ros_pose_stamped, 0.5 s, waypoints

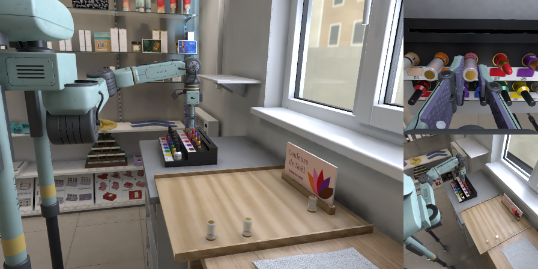R 610 429 118, 0 0 -100, 1 -100 0, 19. Base. Camera 390 -801 402, 21 95 -25, 98 -21 2
pose: {position: {x: 0.6099, y: 0.4295, z: 0.1185}, orientation: {x: -1.000, y: -0.004, z: -0.002, w: 0.000}}
gripper: {position: 0.0186}
base: {forward: 0.0000, left: 0.0000, turn_left: 0.000}

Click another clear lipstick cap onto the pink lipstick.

pose: {position: {x: 0.6098, y: 0.4295, z: 0.1168}, orientation: {x: -1.000, y: 0.000, z: -0.001, w: -0.001}}
gripper: {position: 0.0349}
